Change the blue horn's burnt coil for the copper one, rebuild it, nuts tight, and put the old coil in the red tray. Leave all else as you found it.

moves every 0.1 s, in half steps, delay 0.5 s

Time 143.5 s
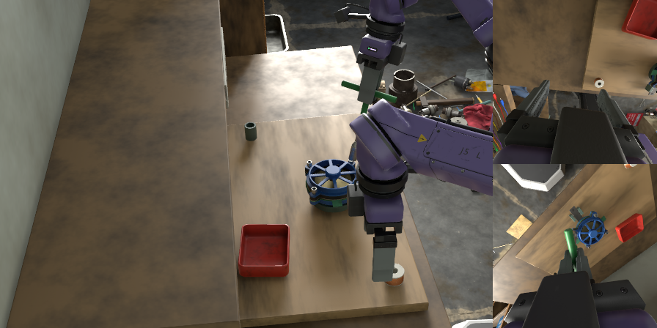C538 R541691542479597487457479412011e586652625 L533694444500600500501500600094e603638396

R476496484513500483500
R481498487511500484500
R488500492508500488500
hold
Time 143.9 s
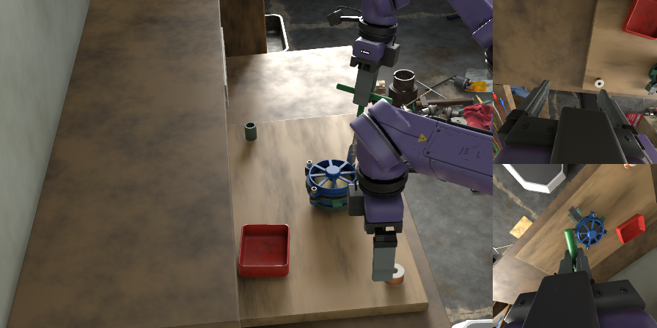C538 R538691541484598489456483412011e582651622 L533694444500600499501501600094e603638396

R500500498
hold
hold
R500502500502500500500
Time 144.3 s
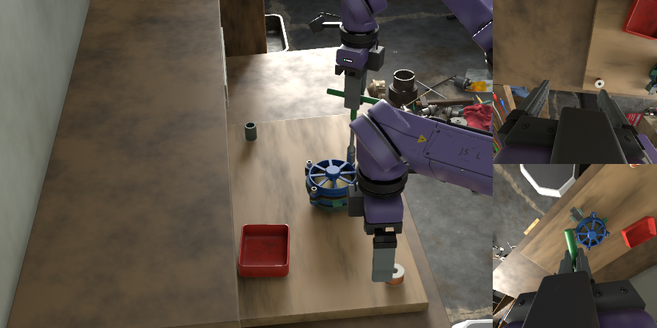C538 R534691538497600497455496411011e576646612 L533694444500600500501500600094e603638396

R500504500502492500500
R502504500502456500500
R502502500500414500500
R502500502500382500500e471544508
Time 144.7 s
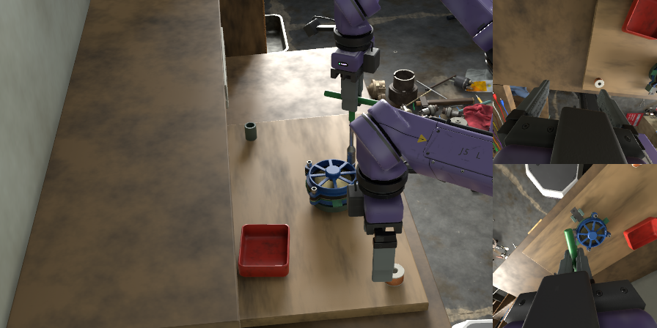C538 R533691537499600499455499411011e575645610 L533694444500600500501500600094e603638396

R500500502500370498500
R500500502502368498500
R502500502500368498500e470548502
R502500502500370500500
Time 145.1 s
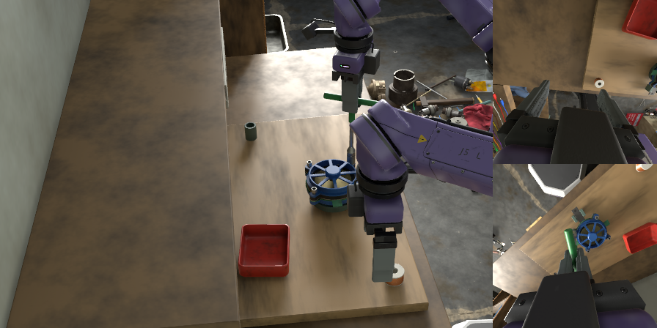C538 R533692537499600500467500405011e574646610 L533694444500600500501500600094e603638396

R502500502500370500500
R502500502500370500500e473548495
R502500500502368500500
R500500500502368500500
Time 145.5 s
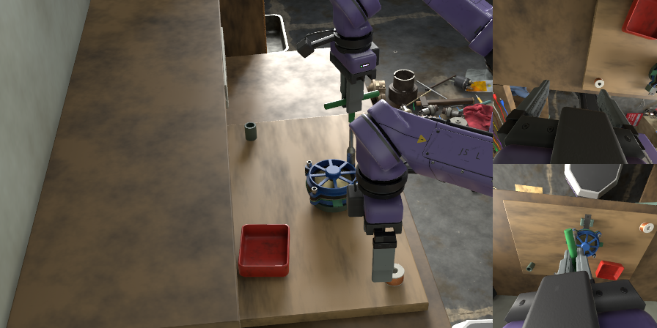C538 R533692537499600500543500410011e569653612 L533694444500600500501500600094e603638396

R500500500502376498500
R500500502500414498500
R500500502500456500500
hold
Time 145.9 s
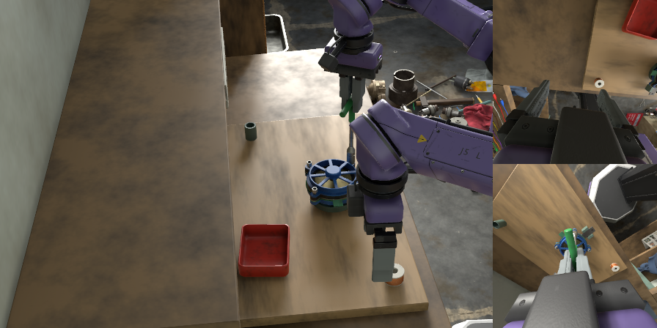C538 R533692537499600499594501467011e565662612 L533694444500600500501500600094e603638396

hold
hold
R500500500500502500513
hold
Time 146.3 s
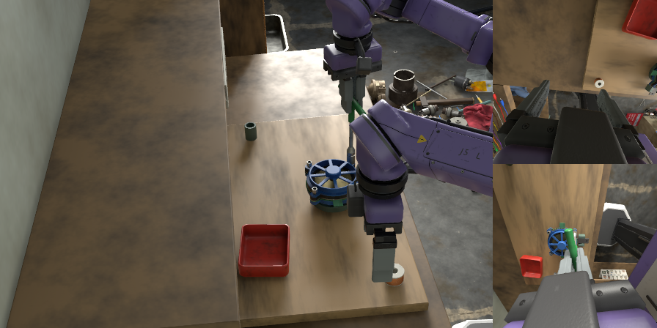C538 R533692537500600500595500532011e561669610 L533694444500600500501500600094e603638396

hold
hold
R500496500
R500472500
R500448500500506500500
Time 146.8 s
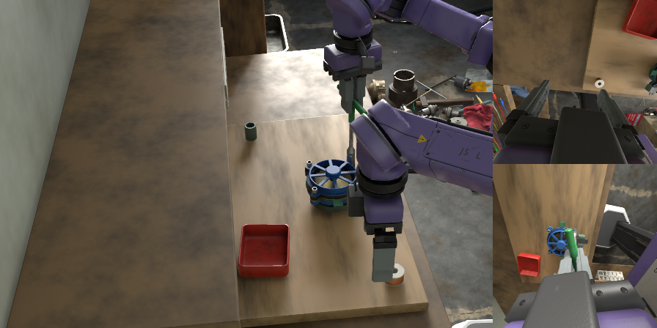C538 R533692537500600499594500534020e560669610 L533694444500600500501500600094e603638396

R502450500500546500500e515450493
R502470500502590500500e520452500
R502492500502626500500
R498498500500636500500
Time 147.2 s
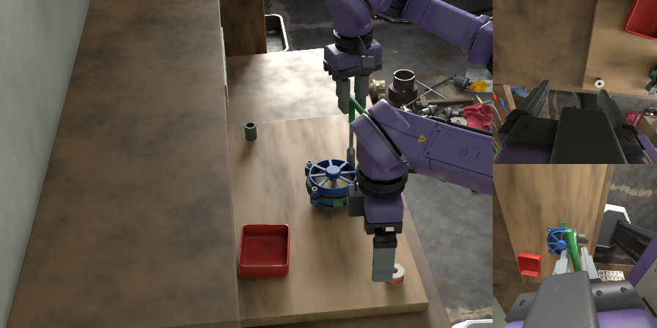C538 R533692537500600499594500534024e560669610 L533694444500600500501500600094e603638396

R498500500500638500500
R500500500500638500500e533454504
R500500500500638500500
R500500500500638502500
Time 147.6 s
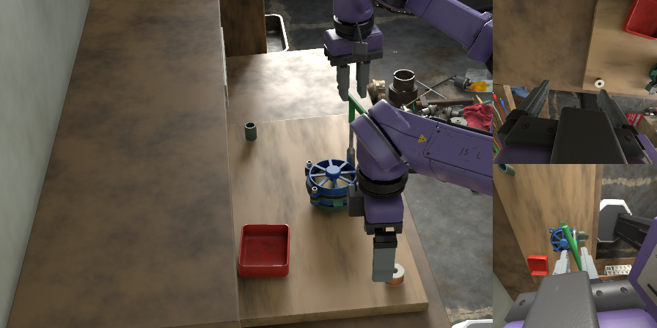C538 R533684537500600500599500512024e563662609 L533694444500600500501500600094e603638396

R500498500500638500500e536452495
R500498502500638500500
R500500500500638500500
R500500500500638500500e536452485
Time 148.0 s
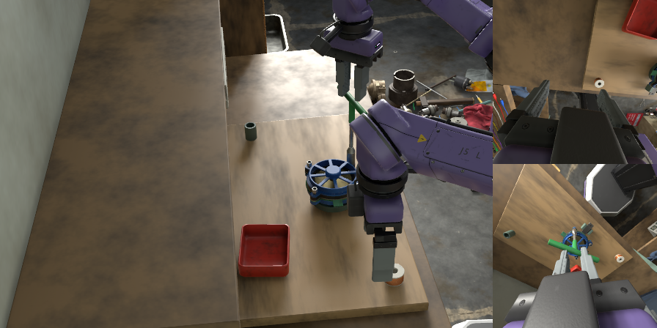C538 R533684537500600500576500435024e568653610 L533694444500600500501500600094e603638396

R500500500502636500500
R500498500500636500500
R500500500500638500500e542452473
R502498500500638500500
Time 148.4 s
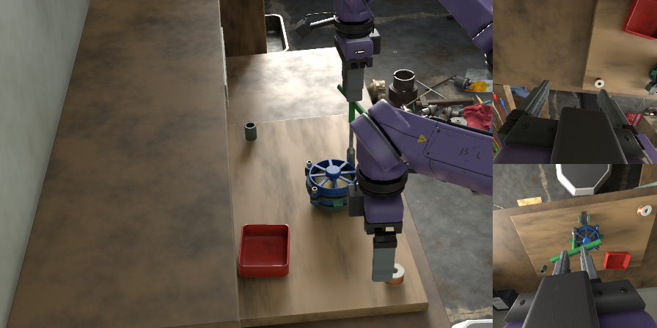C538 R533684537500600500512500401024e574645609 L533694444500600500501500600094e603638396

R502500500500638500500e542456465
R500498500502638500500e533468471
R500500500500638500500e514486487
R500498500500638500500e502500498
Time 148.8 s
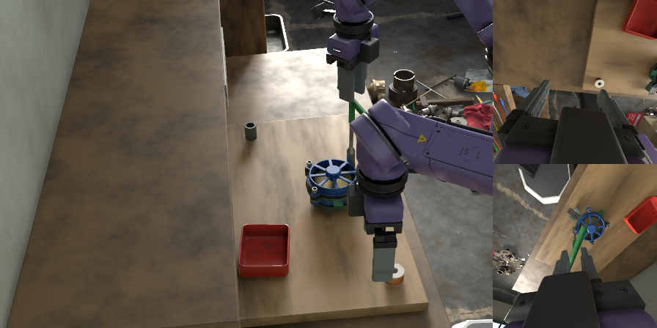C538 R533684537500600500427500431024e581636606 L533694444500600500501500600094e602638396

R500500502500638500500e498502502
R500500502500638500500e498502500
R500500500500638500500e500498500
R500500498500638500500e500498500
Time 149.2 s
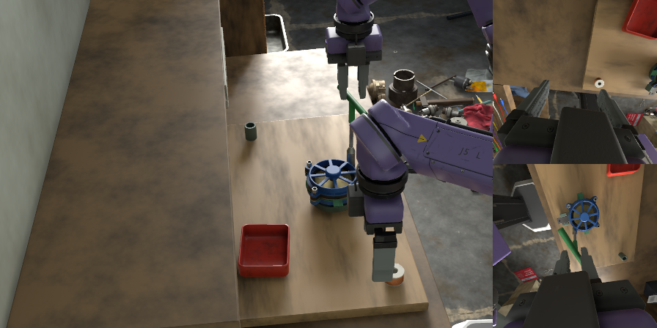C538 R533684537500600500400500508024e588628600 L533694444500600500501500600094e602638396

R500500500500638500500e502498498
R500500500500638500500e502500500
R500500500500638500500e502500500
R500500500500638500500e502498500
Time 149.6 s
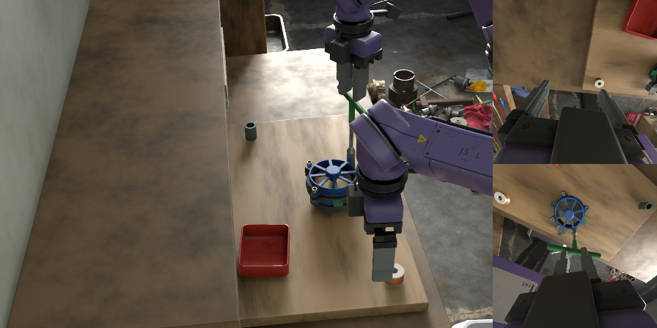C538 R533684538500600500440500580024e589628600 L533694444500600500501500600094e603638396

R500500500500638500500e507494496
R500504500500630500500e518484486
R500528500500592500500
R500552500
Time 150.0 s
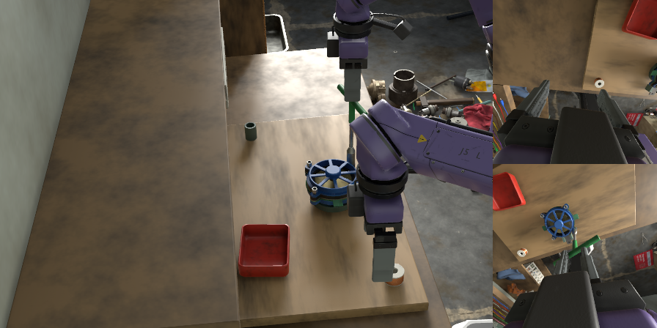C538 R533684537500600500519500598024e589628600 L533694444500600500501500600094e603638396

R502550500
hold
R500506502498500500500
hold
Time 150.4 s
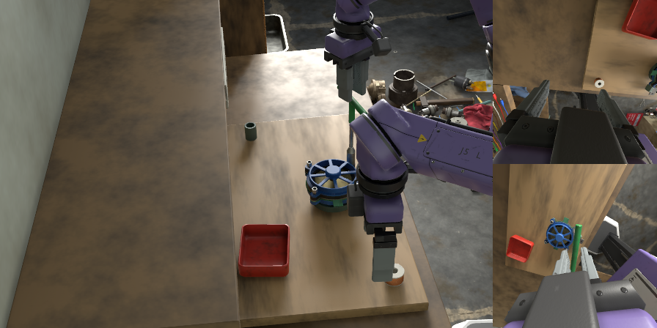C538 R533684537500600500585500553024e590627599 L533694444500600500501500600094e603638396

hold
R500500500500500500476
hold
hold
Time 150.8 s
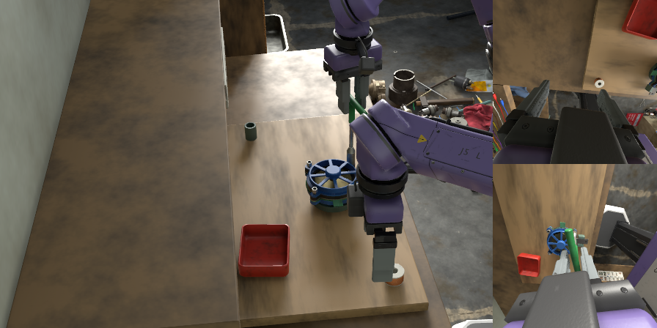C538 R533692537500600500594500534024e590626598 L533694444500600500501500600094e603638396

hold
R500500500500492500500
R500500500500454500500e481518518
R500500500500408500500
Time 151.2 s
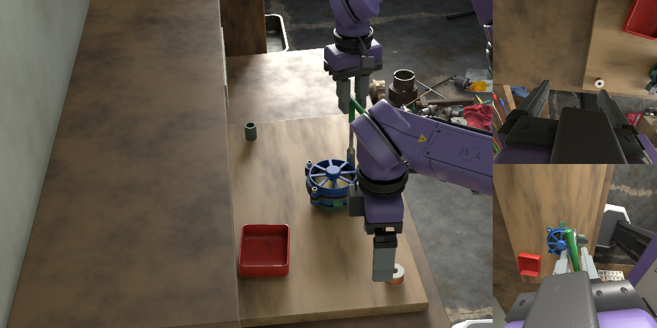C538 R533692538500600499594500534015e590626598 L533694444500600500501500600094e603638396

R500500500500376500500e455548540
R500500500500364500500
R500500500498362500500e454554536
R500500500498362500500
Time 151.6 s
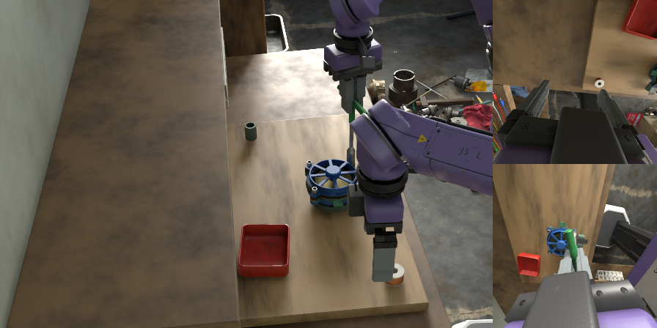C538 R533692537500600499593500536011e590626598 L533694444500600500501500600094e603638396

R500500500498362500500e458552527
R500500500500362500500
R500500500500362500500e461552518
R500500500500362498500
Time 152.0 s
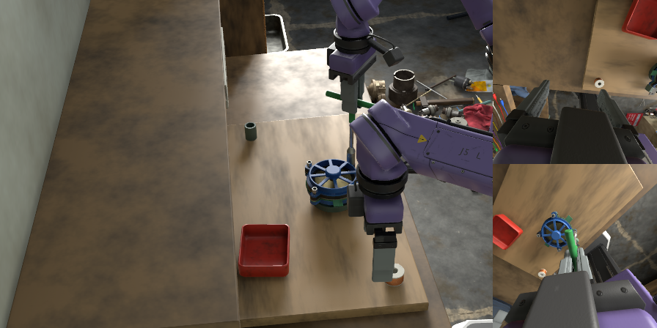C538 R533692537500600500546500589011e584633604 L533694444500600500501500600094e603638396

R500500500500362498500e464552513
R500500500498362498500
R502500500498362500500e469552508
R502500500498364500500
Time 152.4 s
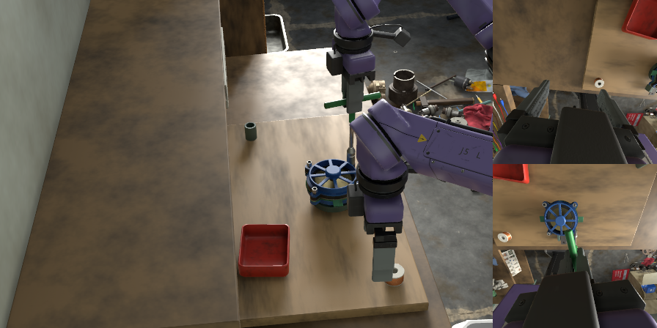C538 R533692537500600501464500593011e577641608 L533694444500600500501500600094e603638396

R502500500500364500500e470552502
R500500500500362498500
R500500500500362498500
R500500500500362498500e470552494
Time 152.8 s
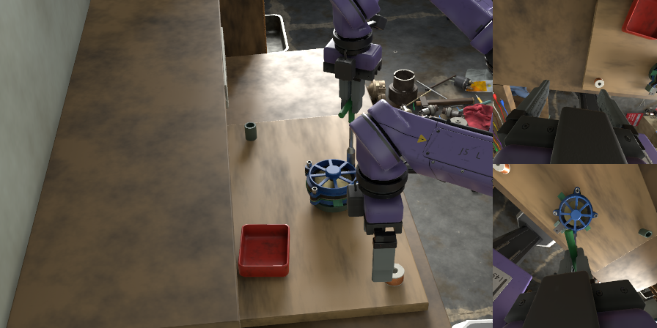C538 R533692537500600501407500536011e571650611 L533694444500600500501500600094e603638396

R502500500498362500500
R502500500498362500500e478544494
R502500500498362500500e489524498
R502500500500362500500e496512501
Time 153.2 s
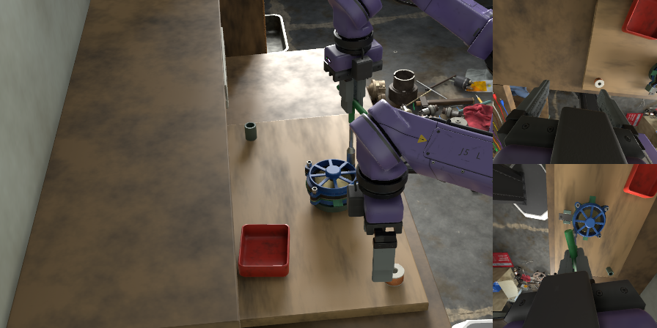C538 R533692537500600501411500455011e566659611 L533694444500600500501500600094e603638396

R502500500500362500500e498506500
R500500500500362498500e500502500
R500500500500362498500e500500500
R500500500500362498500e500500500
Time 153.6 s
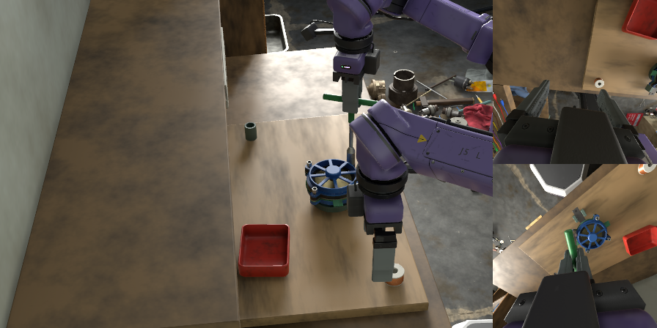C538 R533692537499600500474500404011e561667610 L533694444500600500501500600094e603638396

R502500500500362500500e500500500
R502500500500362500500e498506500
R502500500500362500500
R500500502500370498500
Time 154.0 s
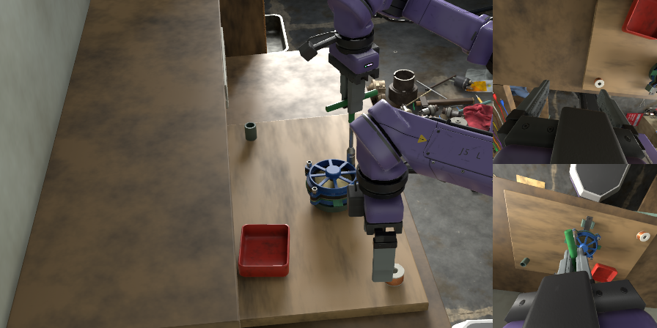C538 R533692537499600500554500416011e561669610 L533694444500600500501500600094e603638396

R500500502500408498500
hold
R502500500500486500500
hold
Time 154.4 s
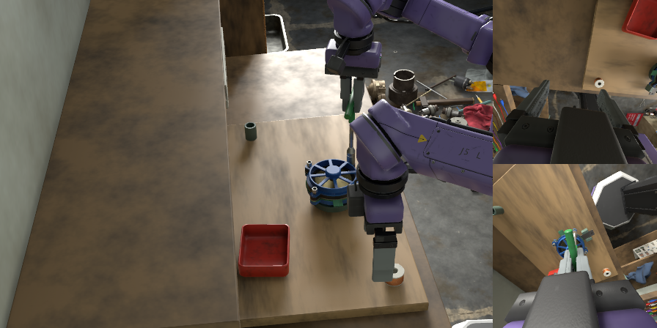C538 R533692537499600500599501484011e561669610 L533694444500600500501500600094e603638396

hold
R500500500500500500513
hold
hold
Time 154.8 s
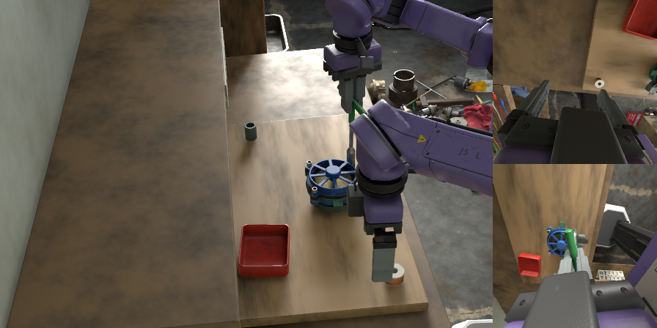C538 R533692537500600499594500534011e559673609 L533694444500600500501500600094e603638396

hold
R500494500
R500470500
R500448498500508500500
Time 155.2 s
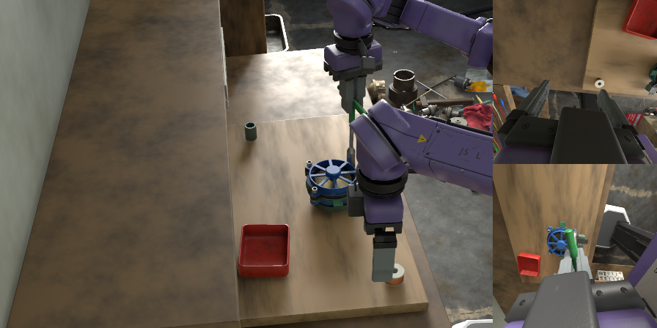C538 R533692537500600500594500535011e559673609 L533694444500600500501500600094e603638396

R500452498500548500500
R502474498502592500500e519450502
R500492500500626500500e524454507
R500498500500636500500e526456509
R500500500500638500500
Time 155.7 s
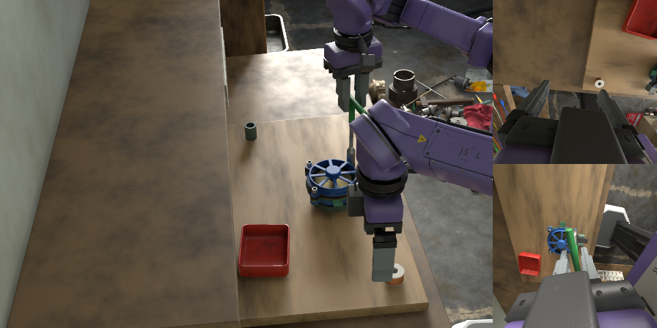C538 R533689537500600499594500535024e559672609 L533694444500600500501500600094e603638396

R500500500500638500500
R500500500500638500500
R500498500500638500500e533452502
R500498500500638500500
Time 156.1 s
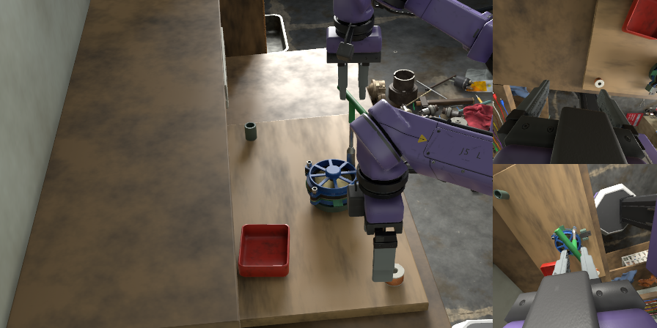C538 R533684537500600500598500481024e562663609 L533694444500600500501500600094e603638396

R500498500500636500500
R500500500500636500500e535454493
R500500500500638500500
R500500500500638500500
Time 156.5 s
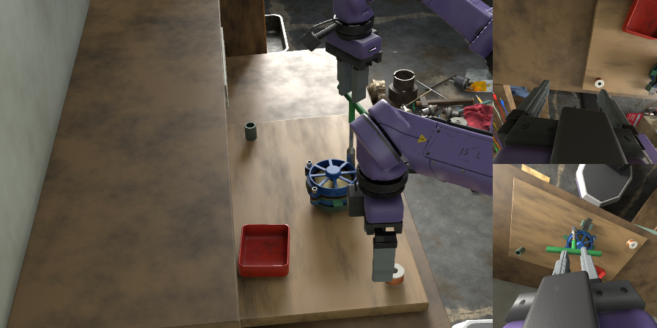C538 R533685537500600500552500414024e567654610 L533694444500600500501500600094e603638396

R500498502500638500500e539452482
R500498502502638500500
R500500500502638500500e538454476
R500500500500638500500
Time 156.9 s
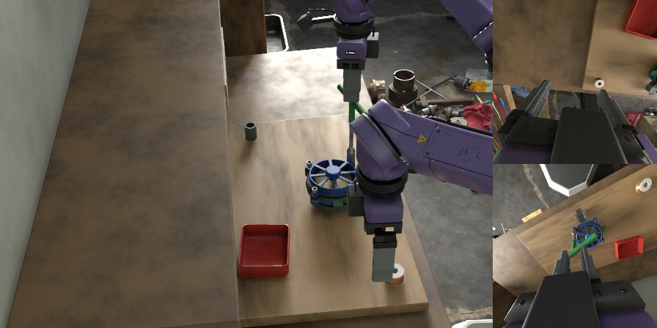C538 R533684537500600500471500404024e573645609 L533694444500600500501500600094e602638396

R500500500500638500500
R500500500500638500500e537464472
R500498500500638500500e521480482
R500498500500636500500e507494493
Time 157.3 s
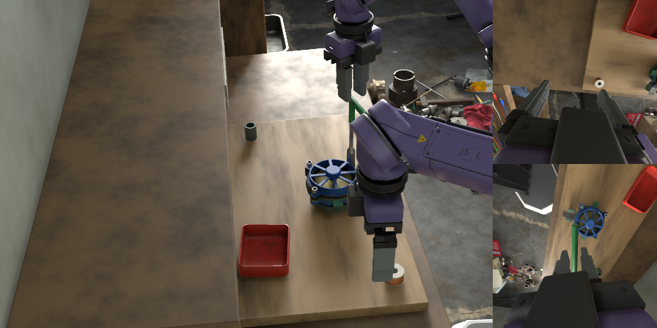C538 R533684537500600500409500458024e580637606 L533694444500600500501500600094e603638396

R500500500500636500500e504496497
R500500500500638500500e502498498
R502500500500638500500e502498500
R502500500500638500500e500500500
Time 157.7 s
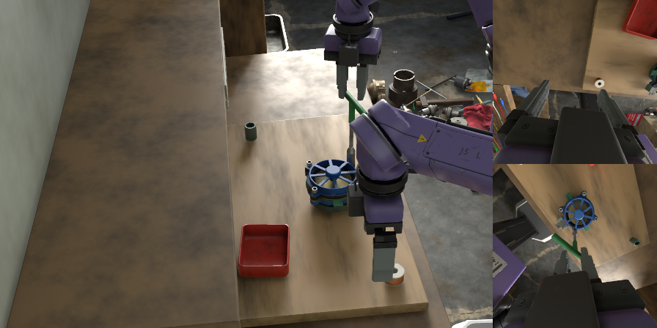C538 R533684537500600500408500539024e588629601 L533694444500600500501500600094e602638396

R500500500500638500500e498502502
R500500500500638500500e496504503
R500500500500638500500e498502502
R500500500500638498500e514488489
